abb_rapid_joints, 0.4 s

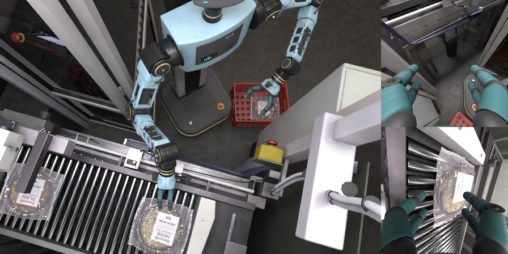R joints 9 32 11 121 11 -94 32, 509 -448 949, 59 -39 -71, 59 -40 70, 68, tips 19 -42 131, 19 42 131, -19 42 131, -19 -42 131. L joints -9 72 -27 133 91 -31 30, 335 108 834, 22 -79 -57, -98 -17 -14, 95, tips 18 55 131, 19 -56 131, -19 -55 131, -19 55 131. Torso joints 656. Camera 525 -363 2010, -20 12 -97, 49 87 1
T_ROB_R: MoveAbsJ [9.3,32.3,11.5,121.1,10.9,-94.5,31.7], vmax, fine, tool0;
T_ROB_R: g_MoveTo 67.9;
T_ROB_R: Set_thumb [18.6,-42.2,131.1];
T_ROB_R: Set_index [18.6,41.9,131.2];
T_ROB_R: Set_middle [-18.6,42.1,131.2];
T_ROB_R: Set_ring [-18.6,-42.0,131.1];
T_ROB_L: MoveAbsJ [-9.2,72.0,-27.4,132.6,91.4,-31.4,29.8], vmax, fine, tool0;
T_ROB_L: g_MoveTo 94.6;
T_ROB_L: Set_thumb [18.5,55.3,131.1];
T_ROB_L: Set_index [18.6,-55.5,131.1];
T_ROB_L: Set_middle [-18.6,-55.5,131.4];
T_ROB_L: Set_ring [-18.6,55.3,131.2];
Set_torso [656.1];

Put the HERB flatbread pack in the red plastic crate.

T_ROB_R: MoveAbsJ [5.5,31.0,11.5,119.6,8.7,-88.0,32.3], vmax, fine, tool0;
T_ROB_R: g_MoveTo 68.3;
T_ROB_R: Set_thumb [18.6,-41.5,131.1];
T_ROB_R: Set_index [18.6,42.1,131.2];
T_ROB_R: Set_middle [-18.6,42.4,131.2];
T_ROB_R: Set_ring [-18.6,-42.3,131.1];
T_ROB_L: MoveAbsJ [-9.4,71.9,-27.4,132.4,91.7,-31.1,29.1], vmax, fine, tool0;
T_ROB_L: g_MoveTo 94.3;
T_ROB_L: Set_thumb [18.4,55.4,131.0];
T_ROB_L: Set_index [18.6,-54.9,131.3];
T_ROB_L: Set_middle [-18.6,-55.3,131.7];
T_ROB_L: Set_ring [-18.6,55.1,131.4];
